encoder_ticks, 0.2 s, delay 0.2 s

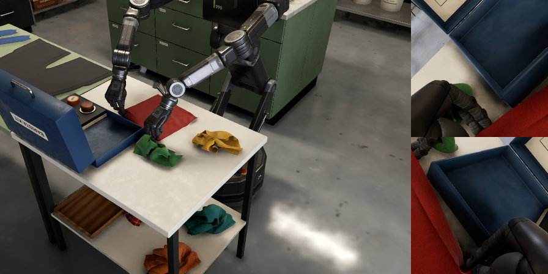R joints 79 18 -108 48 88 -38 15, 641 -142 33, -13 -4 -99, 93 34 -14, 0, tips 14 48 123, 24 51 126, 5 37 120, -10 44 55, -22 42 51. L joints 74 4 -109 33 76 -32 35, 680 78 16, 0 0 -100, -98 17 0, 10, tips 16 -32 124, 24 -57 126, 6 -57 125, -10 -40 66, -21 -39 60. Torso joints 352. Base. Camera 1643 998 1044, -65 -45 -61, -59 81 3
2942,2253,821,2593,3053,1617,2221,0,14,48,123,24,51,126,5,37,120,-10,44,55,-22,42,51,2894,2097,805,2418,2917,1686,2441,10,16,-32,124,24,-57,126,6,-57,125,-10,-40,66,-21,-39,60,352,0,0,2048

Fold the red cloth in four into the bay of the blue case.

2942,2253,821,2593,3053,1617,2221,0,17,63,116,20,38,121,5,39,121,-10,44,55,-21,42,51,2888,2086,814,2393,2929,1687,2416,0,15,-38,124,23,-47,125,6,-49,125,-10,-40,66,-21,-39,60,352,0,0,2048
